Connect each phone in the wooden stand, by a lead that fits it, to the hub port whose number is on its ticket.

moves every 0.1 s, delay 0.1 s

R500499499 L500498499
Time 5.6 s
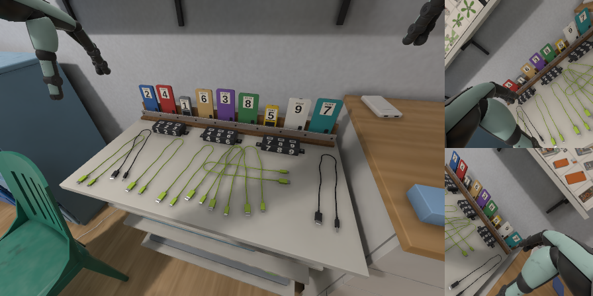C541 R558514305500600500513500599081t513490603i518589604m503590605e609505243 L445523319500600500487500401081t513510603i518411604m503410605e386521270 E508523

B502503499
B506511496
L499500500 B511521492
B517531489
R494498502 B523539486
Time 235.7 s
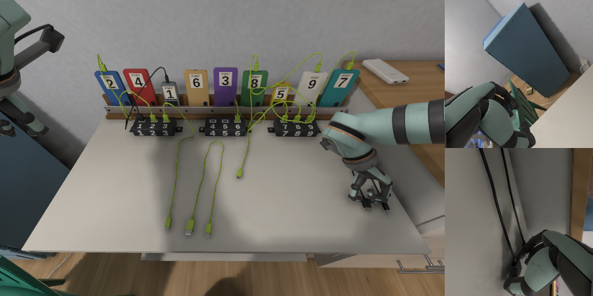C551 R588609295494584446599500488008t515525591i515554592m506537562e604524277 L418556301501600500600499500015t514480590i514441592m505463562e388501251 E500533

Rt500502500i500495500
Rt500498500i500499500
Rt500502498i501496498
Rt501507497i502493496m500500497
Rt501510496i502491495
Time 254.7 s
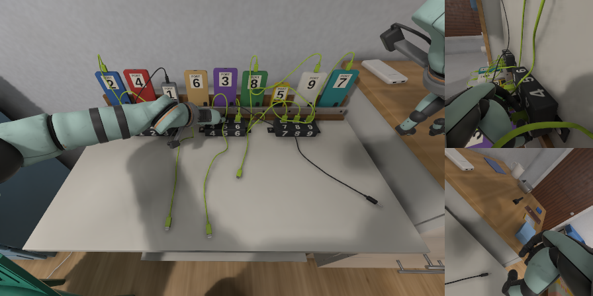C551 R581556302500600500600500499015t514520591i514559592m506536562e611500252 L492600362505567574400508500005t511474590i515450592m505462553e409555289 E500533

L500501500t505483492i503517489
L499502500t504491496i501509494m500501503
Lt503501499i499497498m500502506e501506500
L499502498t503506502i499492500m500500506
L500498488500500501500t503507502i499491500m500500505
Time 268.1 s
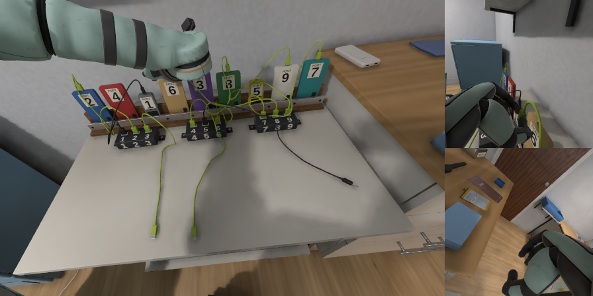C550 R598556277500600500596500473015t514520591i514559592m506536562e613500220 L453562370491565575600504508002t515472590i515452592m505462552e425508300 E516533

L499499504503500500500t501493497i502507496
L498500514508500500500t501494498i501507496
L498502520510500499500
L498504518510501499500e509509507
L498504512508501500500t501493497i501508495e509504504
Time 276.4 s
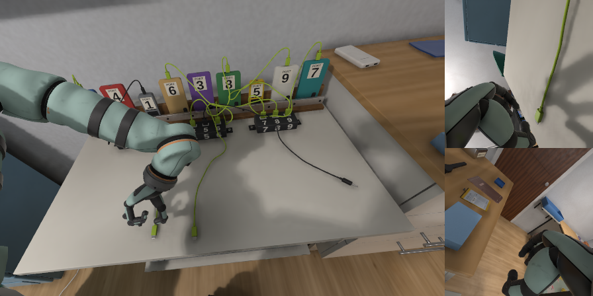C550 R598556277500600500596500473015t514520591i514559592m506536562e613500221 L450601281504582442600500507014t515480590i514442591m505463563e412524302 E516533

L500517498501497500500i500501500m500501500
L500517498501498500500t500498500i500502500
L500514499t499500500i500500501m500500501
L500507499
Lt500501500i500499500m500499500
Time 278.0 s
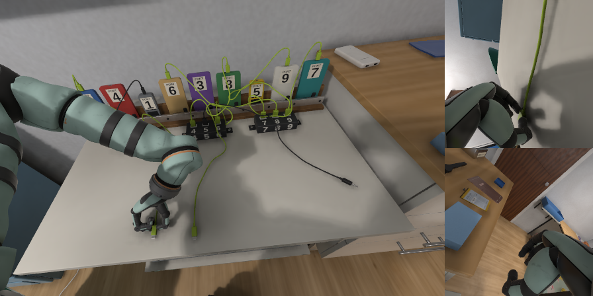C550 R598556277500600500596500473015t514520591i514559592m506536562e614500221 L451609281505582443600500510003t514473591i515451592m505463563e413530304 E516533

Lt502491495i502508494m500500497
L499497499t501494497i501505497
L499487499502499500500t500498499i500503499m500500497
L501474501504499502500
L504464510509497505500m500500497
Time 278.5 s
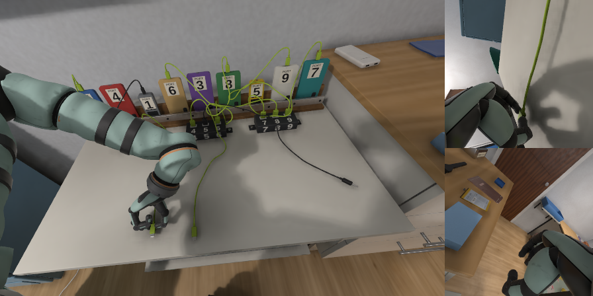C550 R598556277500600500596500473015t514520591i514559592m506536562e613500221 L451605281506583445599500511003t515473590i515452591m505463559e412528303 E516533

L508459518514495507500t500494498i501506497
L511458524517494508500t500493498m500500497
L512459528518494509500t501492497i502507496
L513460529519494509500t501491497i502508496m500500498
L513460528519494508500t501490496i501510495m500500498
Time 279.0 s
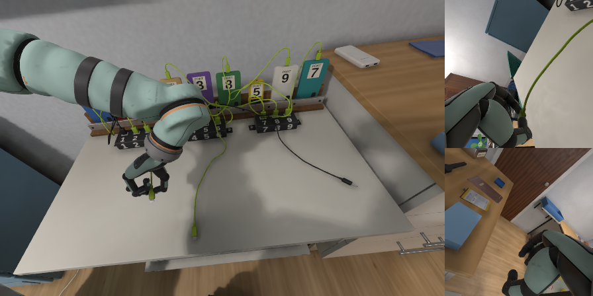C550 R598556277500600500596500473015t514520591i514559592m506536562e613500221 L455584294497596471597509522002t514472590i516452591m505463555e415514299 E516533

L512460528519493507500i501510494m500499498
L512461529519493506500t502490495
L513464532520493506500
L513469535521493506500
L513477539521493505500
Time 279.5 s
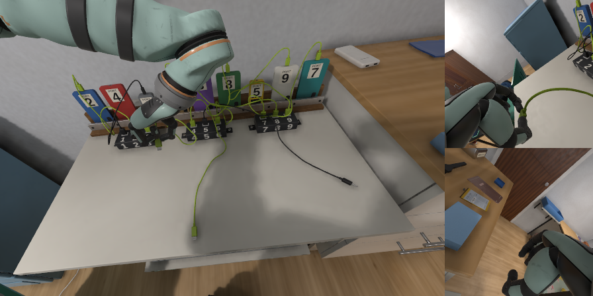C550 R598556277500600500596500473015t514520591i514559592m506536562e613500221 L462566310488599502592510537002t515472590i519453592m505462553e426499294 E516533

L513484543521494505500
L512489545521494504500
L512491546521496503500
L512492547518505503500
L511492547515514503500
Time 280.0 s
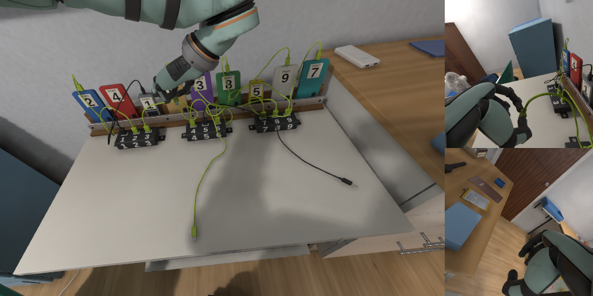C550 R598556277500600500596500473015t514520591i514559592m506536562e613500221 L469557338478589539587500549002t515472590i519453592m505462553e440496294 E516533

L511491546514517504500
L510492546514517505500
L508497547515517505500
L505502547515517506500
L501509543513514506500t503490495i498510493
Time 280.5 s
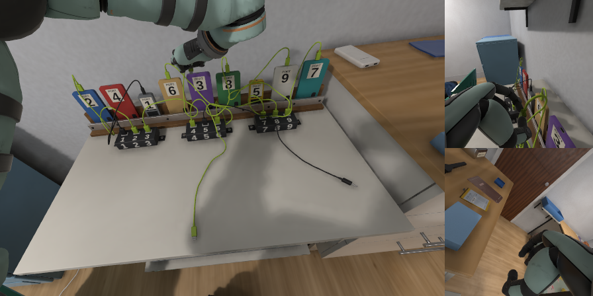C550 R598556277500600500596500473015t514520591i514559592m506536562e613500221 L475554365486575565598499521002t514472590i519453592m505462553e448501297 E516533

L498514537510511505500
L498515526506507503500
L498514516503503501500
L498508507t504489495i496510493
Lt504491496i496509494
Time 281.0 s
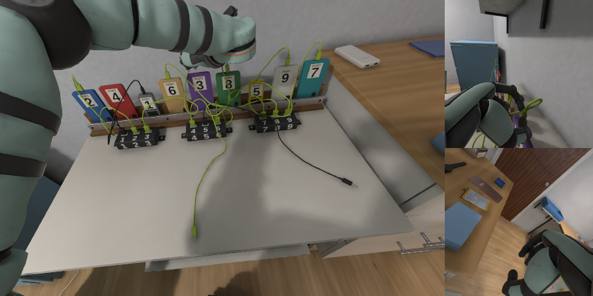C550 R598556277500600500596500473015t514520591i514559592m506536562e613500220 L475561380491566575600504509002t515472590i522453591m505462553e451510303 E516533

L499499499t503495498i496506497
Lt501495498i500504498
hold
L498500499502500500500
L498500498504500500500
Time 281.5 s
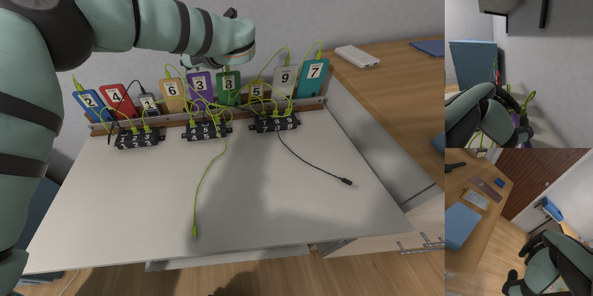C550 R598556277500600500596500473015t514520591i514559592m506536562e613500220 L475561381491565575600504508003t517473591i515452592m505462553e451511303 E516533

L498500498505500500500e498506503
L498501499505500500500
L499502499
L499502499
L499502499
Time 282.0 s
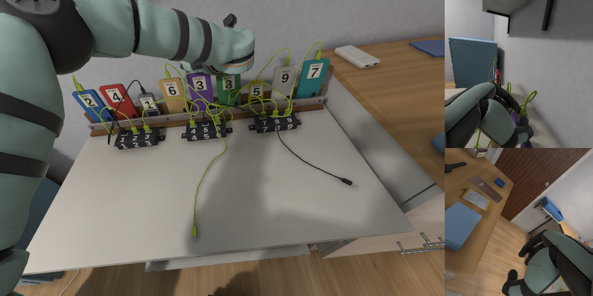C550 R598556277500600500596500473015t514520591i514559592m506536562e613500221 L475563381491560580600504508003t517473591i516452592m505462553e450512304 E516533

L499502499
L499502500
L499502501t499494497i501505497
L499502500t499493497i501506497
Lt499492496i501507496
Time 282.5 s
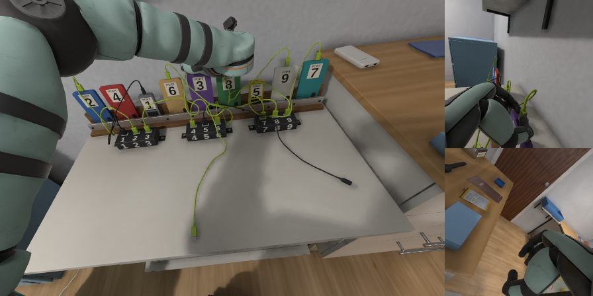C550 R598556277500600500596500473015t514520591i514559592m506536562e613500221 L475564381491560580600504508003t517473590i516452591m505462553e450513304 E516533

Lt499491496i501508496
Lt499490495i502509495
Lt499489495i502511494
L498502500t500484491i503515490
L497503500t500483491
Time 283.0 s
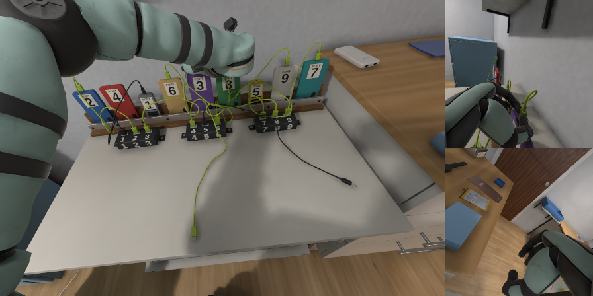C550 R598556277500600500596500473015t514520591i514559592m506536562e613500221 L475564381491560580600504508003t517473590i517453591m505462553e450513305 E516533

L497503500i502516489
L499503500500500500500
L500504500
L499504501
L498504501
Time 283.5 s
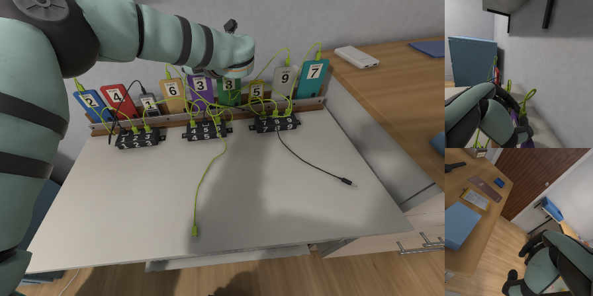C550 R598556277500600500596500473015t514520591i514559592m506536562e613500221 L475565382491559580600504508003t517473590i515452591m505462553e450514305 E516533

hold
L499504501
hold
hold
hold
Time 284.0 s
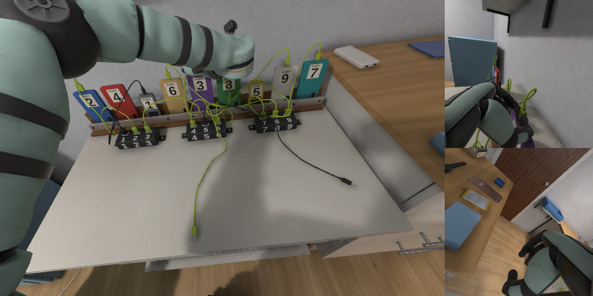C550 R598556277500600500596500473015t514520591i514559592m506536562e613500222 L475565382491560580600504508003t517473590i515452591m505462553e450514305 E516533

hold
L498504500
L498506500
L498506501500500499500
L498507501
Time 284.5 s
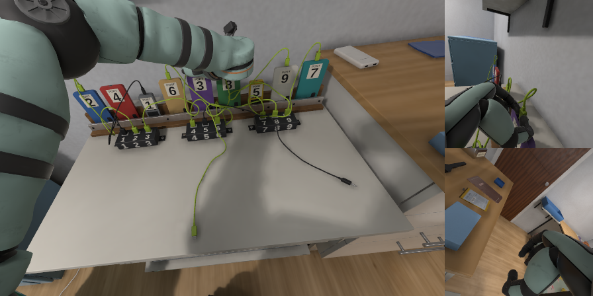C550 R598556277500600500596500473015t514520591i514559592m506536562e613500222 L475566382492559580600503508003t517473590i515452591m505462553e450514305 E516533

hold
L499507501
hold
L498507501
hold
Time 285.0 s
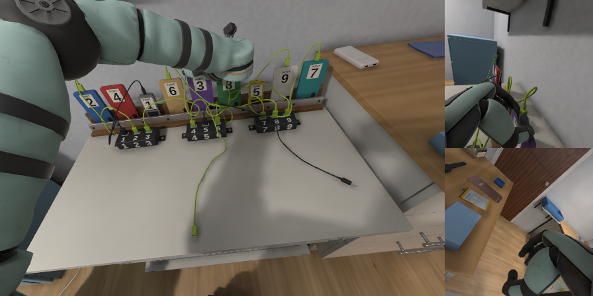C550 R598556278500600500596500473015t514520591i514559592m506536562e613500222 L475566382492559580600503508003t518473590i515453591m505462553e450515306 E516533

hold
hold
L498501501t499489495i502510495
Lt500498499i501502499
L499502501t500501500i500499500
L499501499t500502500i500498500
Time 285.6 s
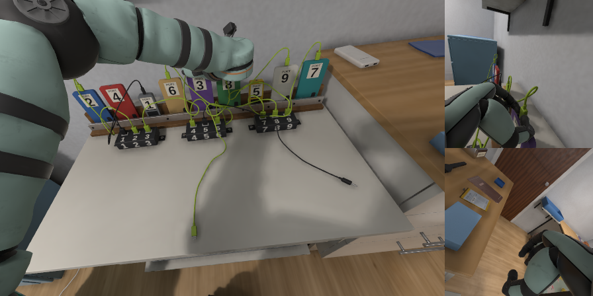C550 R598556277500600500596500473015t514520591i514559592m506536562e613500221 L475567381492560580600503508003t519473590i516452591m505462553e449515305 E516533

L499498489t499502500i499498500
L500493476499500500500t500503500i500497500
L502489463492500499500t499507500i499492500m500501503
L502488455485499498500t497504500i499492500m500501506
L502491452480499497500m500502506
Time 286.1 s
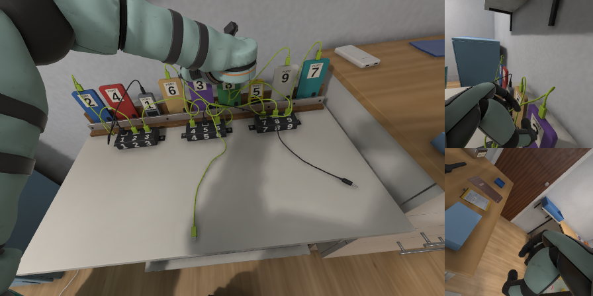C550 R598556277500600500596500473015t514520591i514559592m506536562e613500220 L475565371493564577600503507010t518478590i515448591m505462553e447509302 E516533

L502496452476499497500t497500500m500500505
L500505453475498497500m500500504
L499513454475498497500
L497518455475499497500
L497521456475499497500
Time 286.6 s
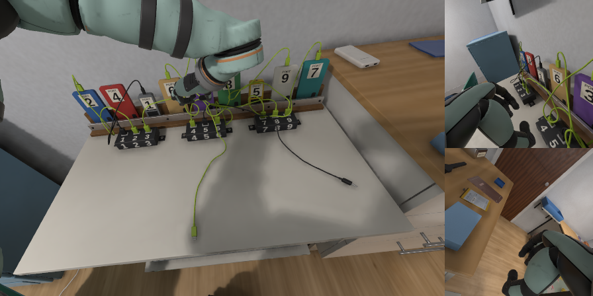C550 R598556277500600500596500473015t514520591i514559592m506536562e613500221 L476568342496591541600500508014t514480590i514442591m505464562e441501298 E516533

L497522456476499497500
L497522456476499497500
L497522456475499497500
L497521456475499497500e491521511
L497521455476498497500
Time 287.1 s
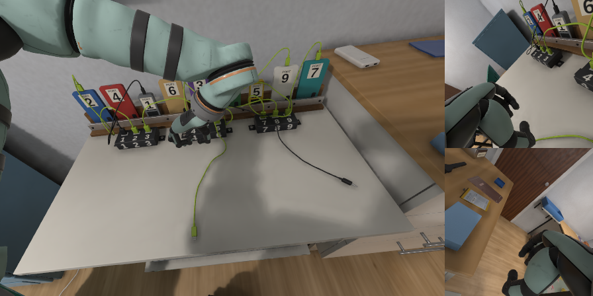C550 R598556277500600500596500473015t514520591i514559592m506536562e613500221 L475580320500600502600499510014t514480590i514442591m505463562e435506301 E516533

L496521455476499498500
L497522455475499498500
L497522456476499497500
L497521458478499497500
L498520462481499498500
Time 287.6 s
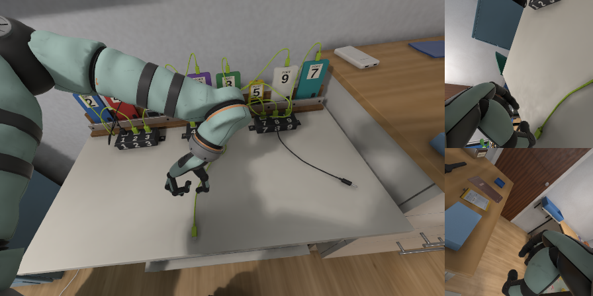C550 R598556277500600500596500473015t514520591i514559592m506536562e613500221 L474593292505590456599500512014t514480590i514442591m505463562e431520306 E516533

L498519471488499499500
L498517480494499499500
L499509489
hold
hold
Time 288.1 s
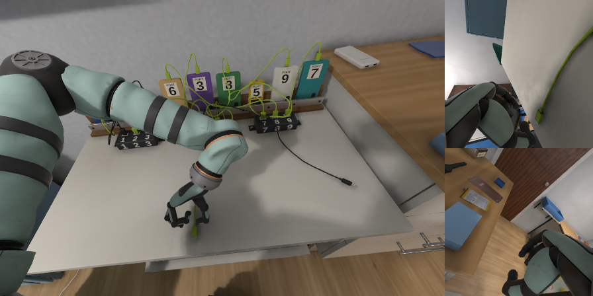C550 R598556277500600500596500473015t514520591i514559592m506536562e613500221 L474601280507582443599500513014t514480590i514442591m505463562e431531309 E516533

hold
L500509498t500499500i500501500
L501519497t500496499i500504499m500500499
L501519498t500499500i500501500m500500501
L500514499t500496499i500503499m500500499
L499507499t500501501i500499501m500500501
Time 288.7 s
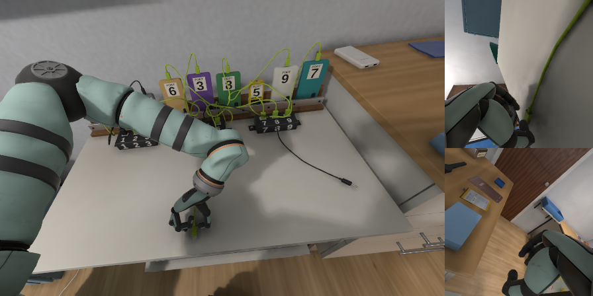C550 R598556277500600500596500473015t514520591i514559592m506536562e613500221 L474607280507581442599501513011t514478590i514444591m505463561e432536311 E516533

Lt500501501
hold
L499499499501500500500
Lt500502501i499498501
hold
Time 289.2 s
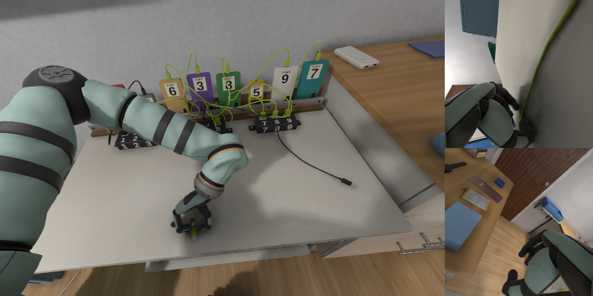C550 R598556277500600500596500473015t514520591i514559592m506536562e613500221 L474610280507582443599500513011t514477590i515444591m505464562e432537311 E516533

Lt500498501i500502501
Lt501496500i501504500
Li501505500
Lt501496500i501505500
Li500505500
Li500505500
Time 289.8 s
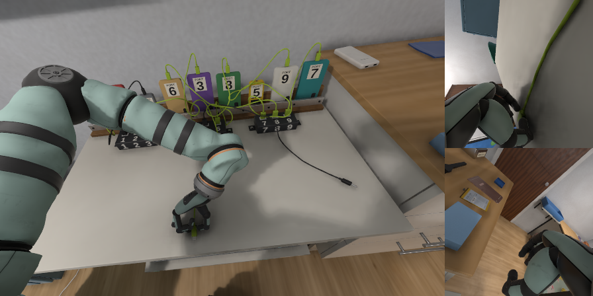C550 R598556277500600500596500473015t514520591i514559592m506536562e613500221 L474610280507582443599501513006t514474590i515448591m505464562e432537311 E516533

L500500499t500498500i500505500
Lt500500499i500502499
Lt501493496i502508495m500500498
Lt502487492i503513491m500500497
L500497499t502485492i503514491
